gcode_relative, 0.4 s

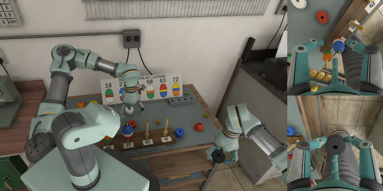R 450 -277 228, 0 0 -100, -96 -28 0, 48, tips 0 -32 146, 28 16 146, -28 16 146. L 452 176 228, 0 0 -100, 33 -94 0, 69, tips 0 42 146, 37 -21 146, -37 -21 146. Base. Camera -85 -223 890, 66 40 -63, 54 -84 3

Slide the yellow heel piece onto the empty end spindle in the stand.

T1 G91 G1 X0.0 Y0.0 Z0.0 A0.0 B0.0 C0.0 S32.9
T2 G91 G1 X10.9 Y57.5 Z-21.8 A0.1 B0.1 C-3.3 S68.2
